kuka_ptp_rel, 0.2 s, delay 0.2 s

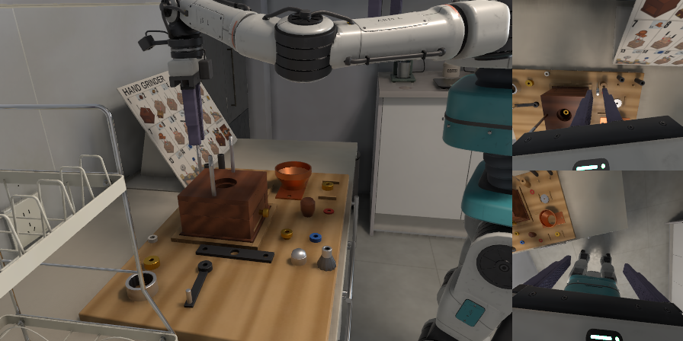R joints 128 13 -84 99 -51 97 -89, 305 7 347, 0 0 -100, 0 -100 0, 128. L joints 85 50 -69 65 79 -104 -136, 554 418 165, 0 0 -100, 51 -86 0, 24. Torso joints 395. Base. Camera -36 998 415, 56 -74 -38, -81 -58 -5

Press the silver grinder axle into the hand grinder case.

L: PTP_REL {A1 -2.31, A2 0.14, A3 -0.13, A4 0.19, A5 -0.43, A6 2.34, A7 -0.01}
